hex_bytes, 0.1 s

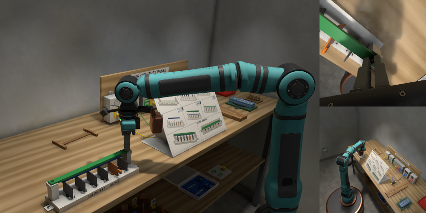R -88 556 1008, 0 100 0, -18 0 98, 8. Base. Camera 649, 2 36 93, 100 -6 0

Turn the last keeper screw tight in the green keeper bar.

800800800800800800FFF800800800
